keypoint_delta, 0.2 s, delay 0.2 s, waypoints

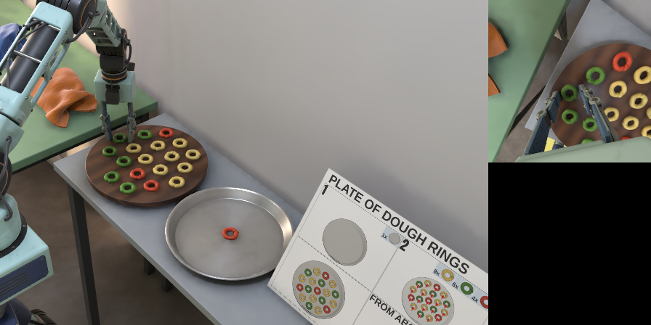R -269 1062 1374, 1 100 -1, 100 -1 -4, 46. Base. Camera 1110, 4 64 77, 100 -6 0

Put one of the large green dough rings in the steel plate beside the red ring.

R500500500515500500485500500 B500500500
